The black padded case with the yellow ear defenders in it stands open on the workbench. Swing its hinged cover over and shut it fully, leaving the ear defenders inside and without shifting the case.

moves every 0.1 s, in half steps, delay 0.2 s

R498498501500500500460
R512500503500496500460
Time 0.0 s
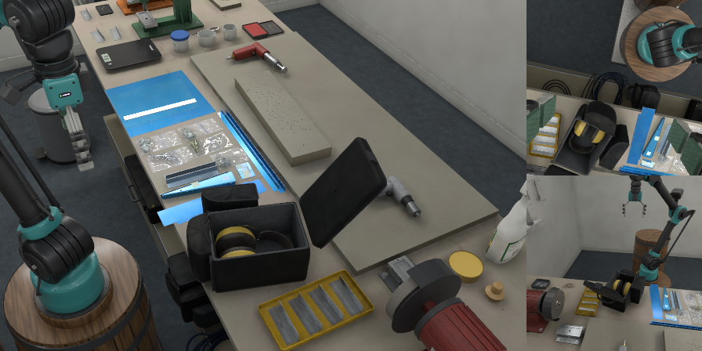C542 R422647428500600500454500589116

R534504509500490500460
R559510516499484498500
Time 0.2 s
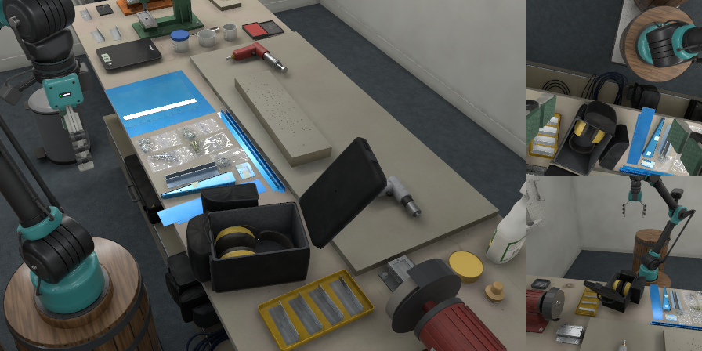C542 R423647428500600500453500588116

R583514521501478497460
R598514526501474497464
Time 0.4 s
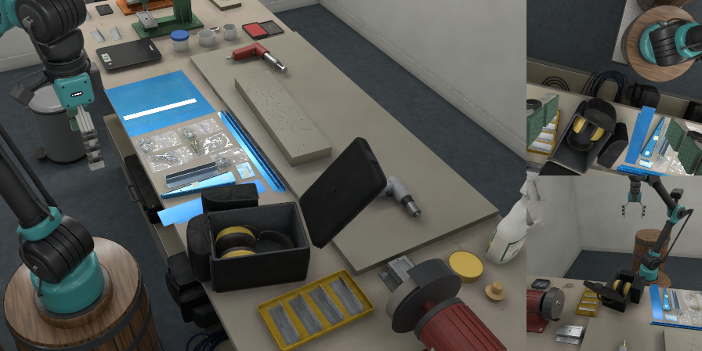C542 R429649430500600499448501585102

R603514528501472497500
R601514528501472497500
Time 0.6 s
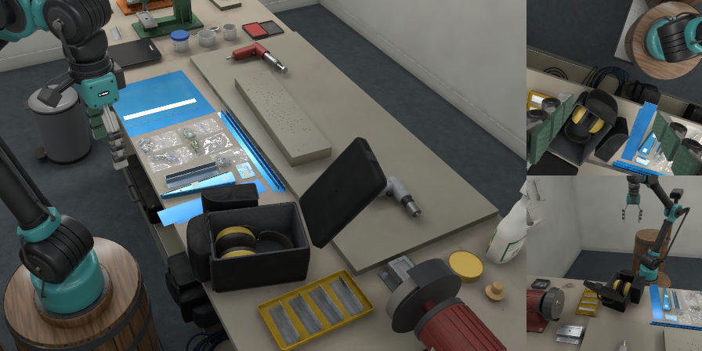C542 R440650433500600499440501580076

R602514526501472497500
R603514528500472496500
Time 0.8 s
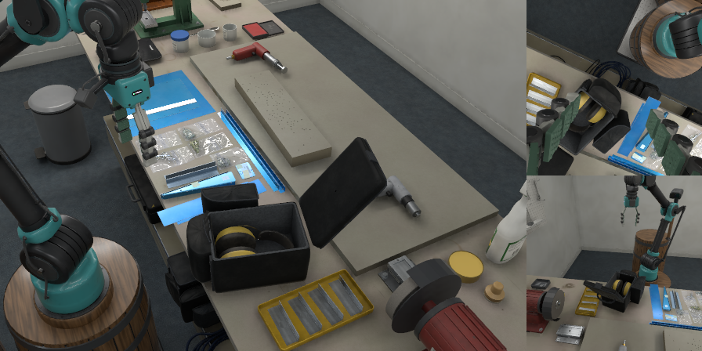C542 R451652436501600499431501573072

R603514528500472496500
R603514528501472497500
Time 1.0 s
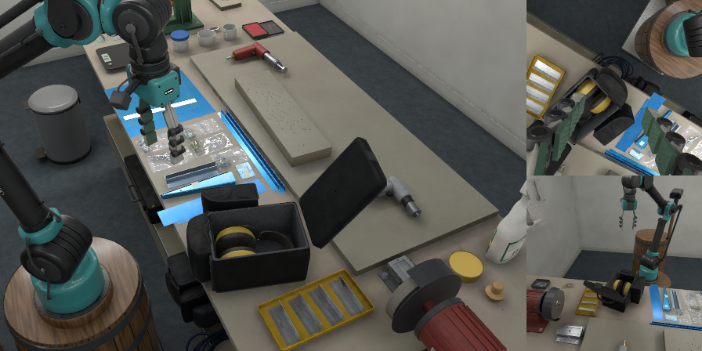C542 R463654439502600499424502565066

R602514526501472497500
R602514526500472496500
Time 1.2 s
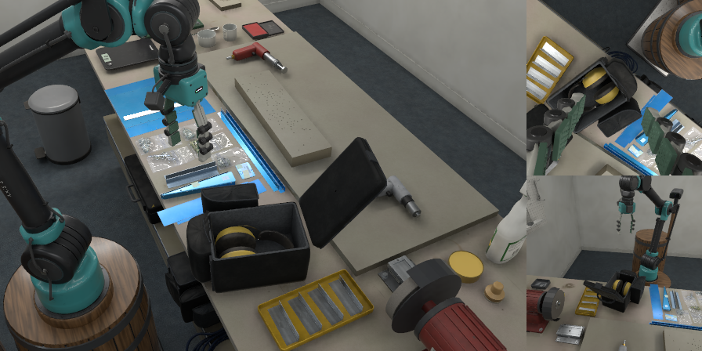C542 R474656442502600499417502556066

R603514528500472496500
R603514528501472497500
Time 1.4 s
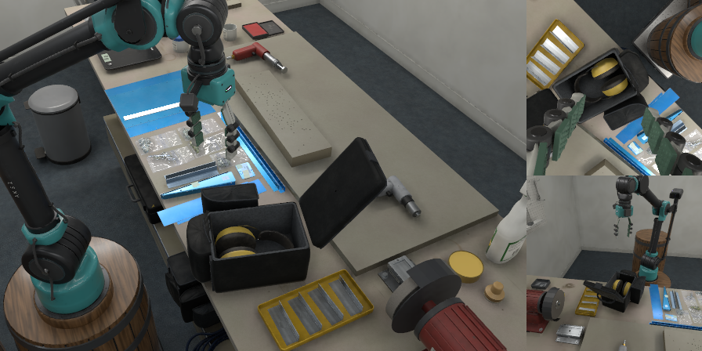C542 R486658445503600499412503547066

R601514527499472498500
R601516527498472496500
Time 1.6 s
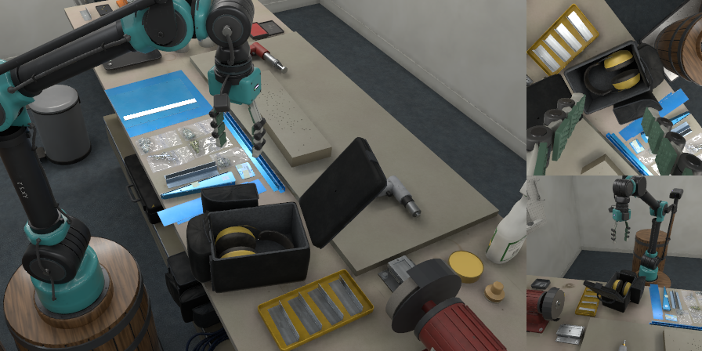C542 R497659449503600500407503537066

R601516528500472496500
R600516529501472497500
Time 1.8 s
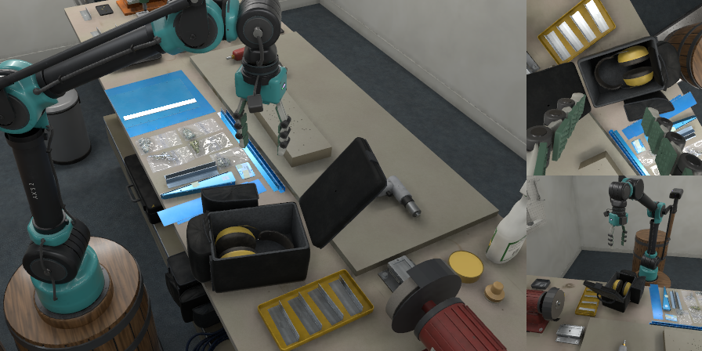C542 R509661452504600499404504527066

R599516527501472497500
R599518527500472496500
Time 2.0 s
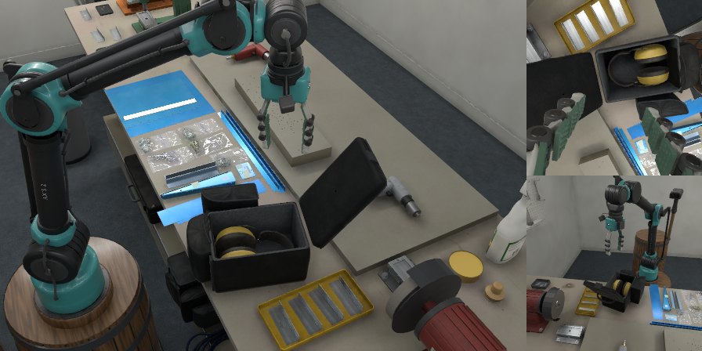C542 R520663455504600500401504516066

R599520527498474496500
R599520527499474498500
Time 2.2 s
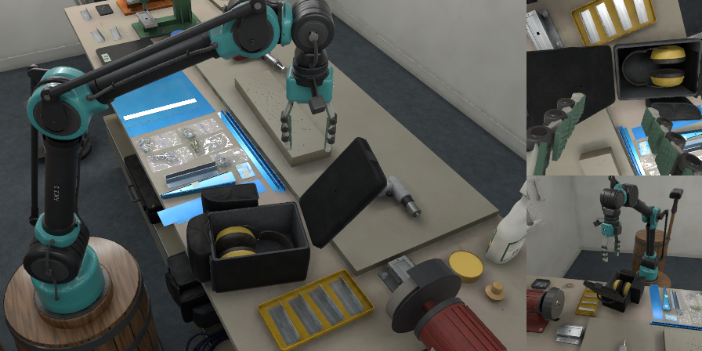C542 R532666458505600500400505505066

R597522528501472497500
R582520524500476496500
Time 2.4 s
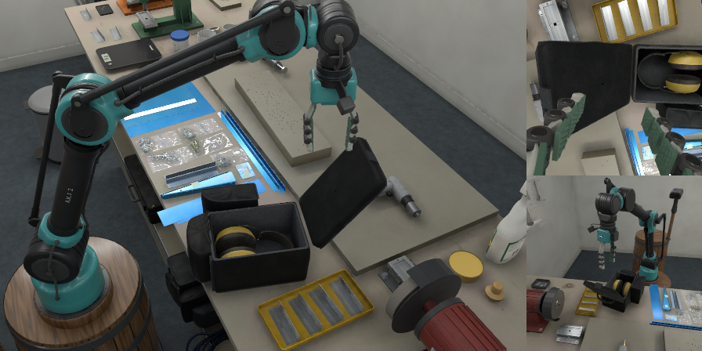C542 R543668461505600500400505495066

R560516518498482496500
R533510510499490498500
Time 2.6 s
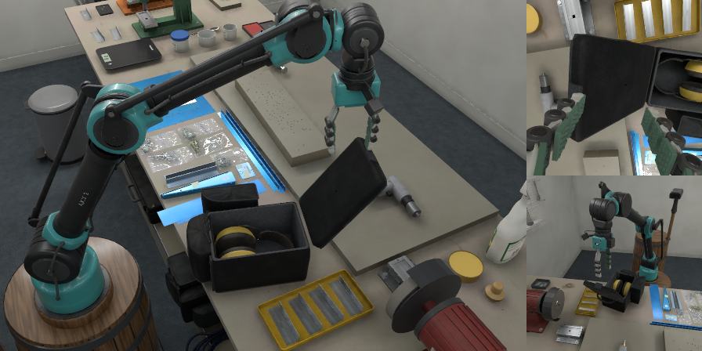C542 R553671464506600501401506485066

R511502504
hold
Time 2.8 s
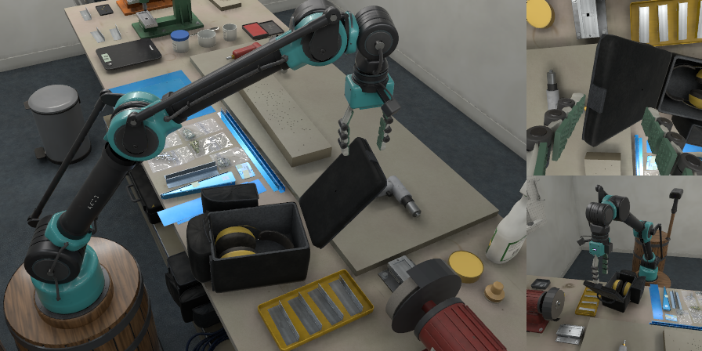C542 R558673465506600501402506481066

hold
hold
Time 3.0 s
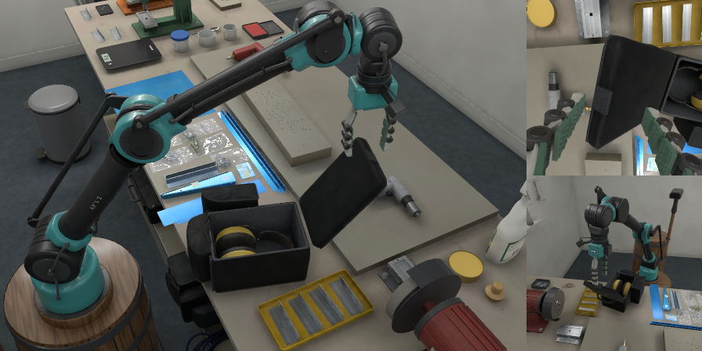C542 R558673465507600501402507481066

hold
hold
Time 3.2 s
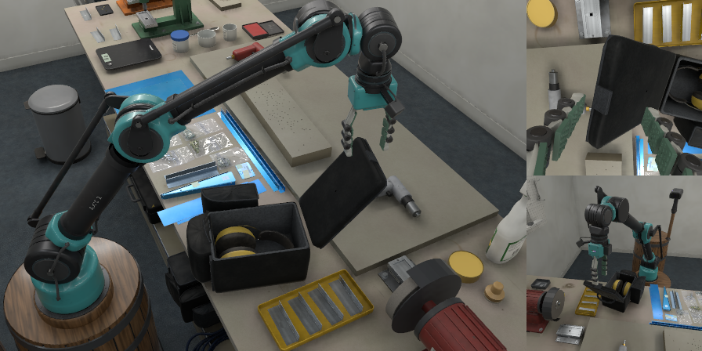C542 R558673465507600501402507481066

R494492502
hold
hold
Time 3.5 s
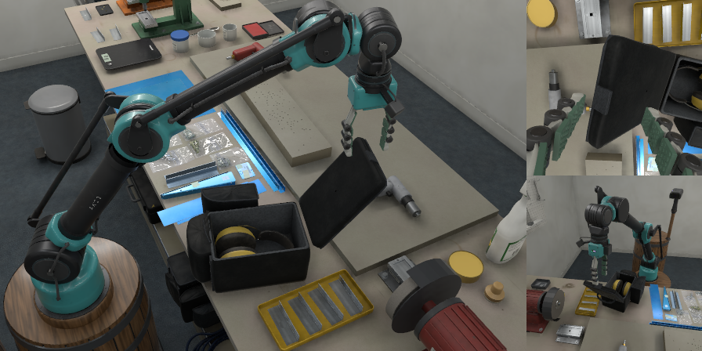C542 R558673465507600501402507481066

R501516502
R504536505501500502500
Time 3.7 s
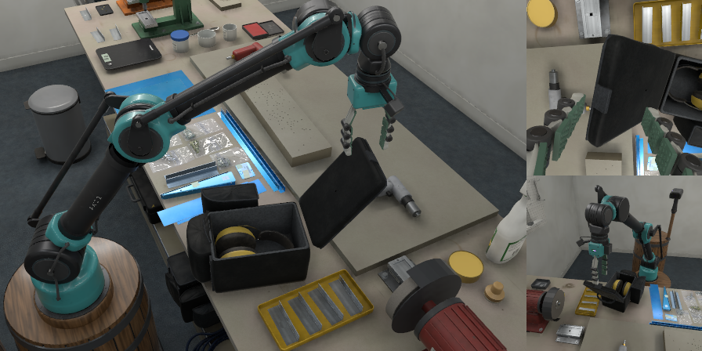C542 R558672465507600501402507481066

R504546505
R499546503498502501500
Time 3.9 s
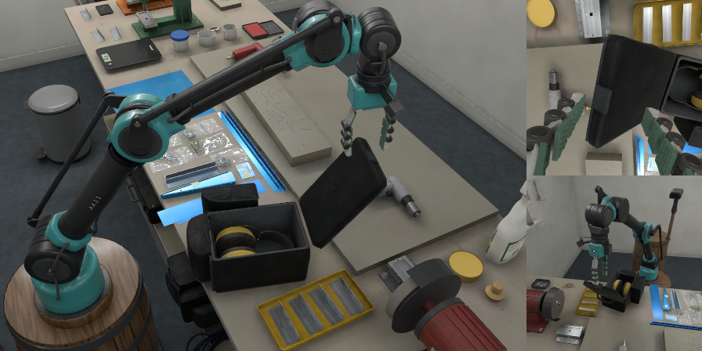C542 R558675465507600501402507481066

R491536499498502501500
R484522498
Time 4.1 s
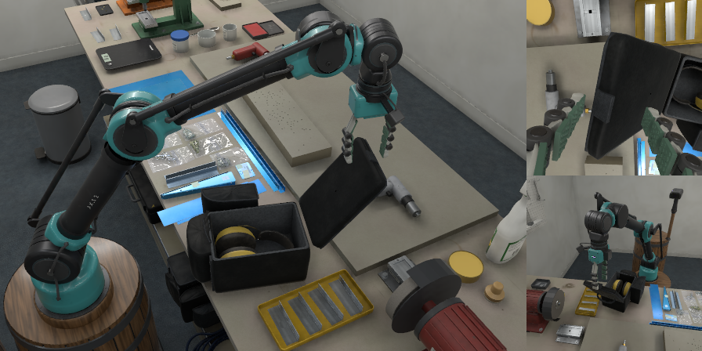C542 R559681465506600501402506481066

R475498498
R463478496501500497500
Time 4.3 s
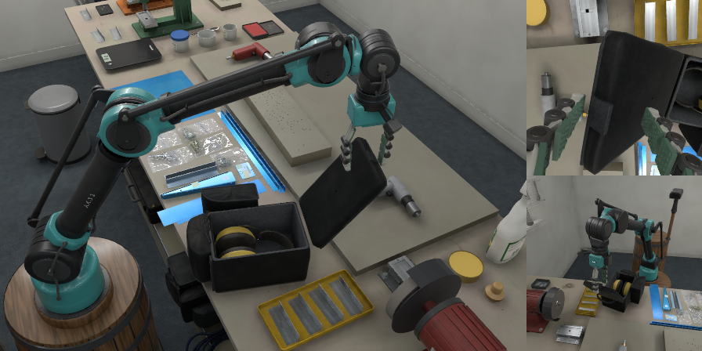C542 R558685465505600501402506482066

R454470494
R444464491501500497500
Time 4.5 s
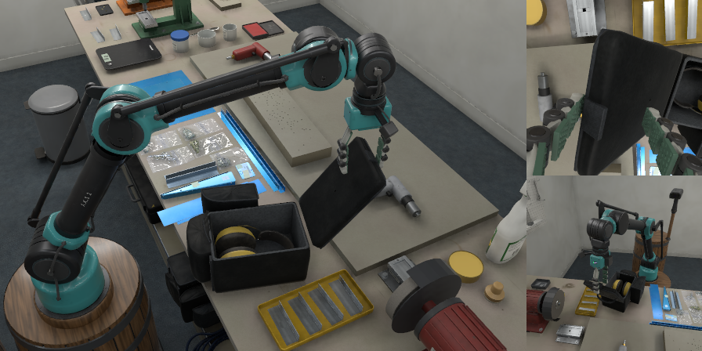C542 R555684465506600501402506482067

R431462491500500496500
R418462487501500493500
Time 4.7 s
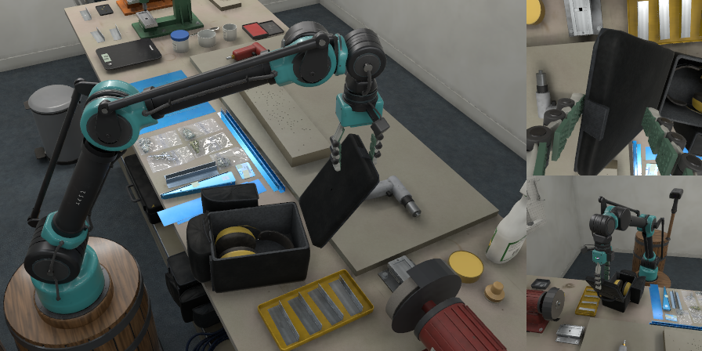C542 R550681464507600501402508482066

R413466485501500493500
R409470485501500493500
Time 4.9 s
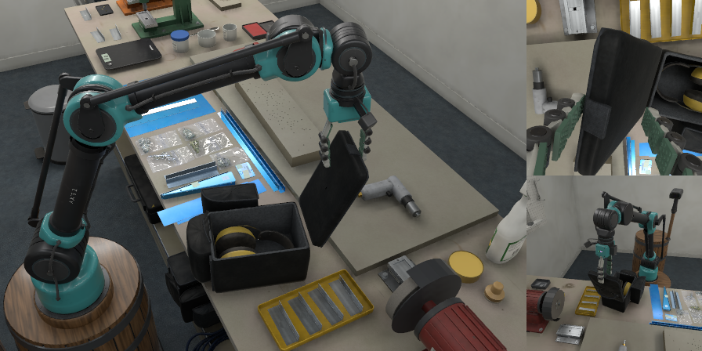C542 R542677463510600502402510482066

R407480486502500488500
R407492486503500481500
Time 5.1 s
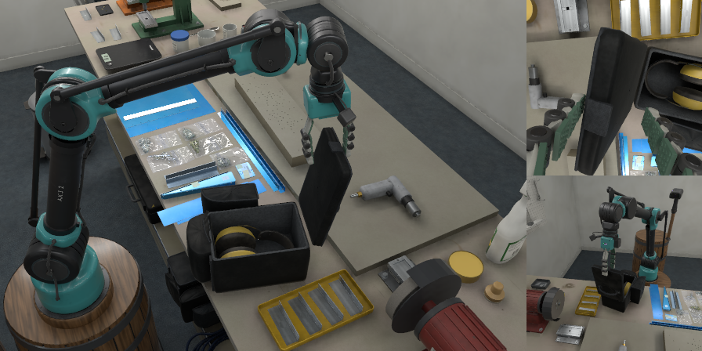C542 R533674461513599502402513482066

R409506485505500476500
R413520485504500474497
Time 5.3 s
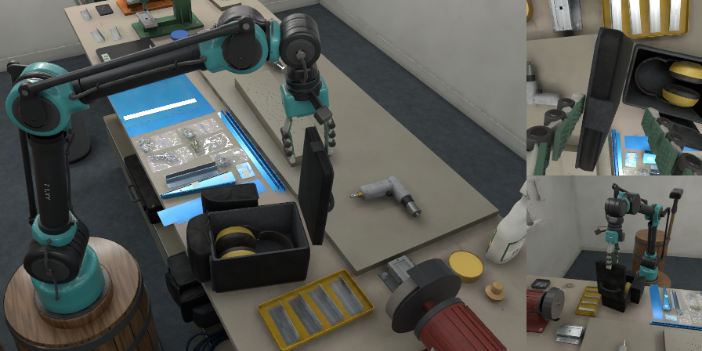C542 R523673459518598503403519482066

R418532487504500474500
R423540487504500474500
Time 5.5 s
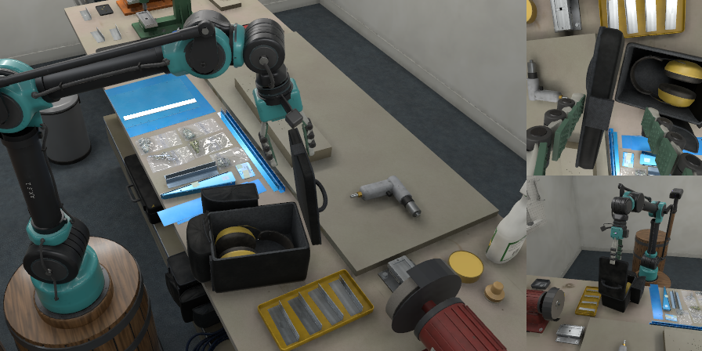C542 R513674457528596506406529483066

R427548488503500477500
R432552488503500481500
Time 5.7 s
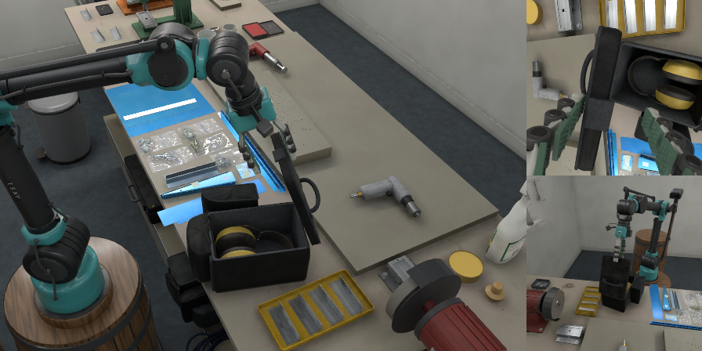C542 R504678455538592507409538483066

R437558490502500484500
R441562490503500486500
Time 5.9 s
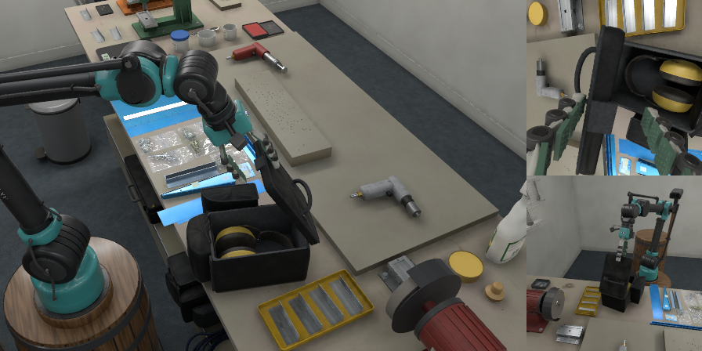C542 R497684454546588509413547484063

R449564492503500486500
R457564492503500486500
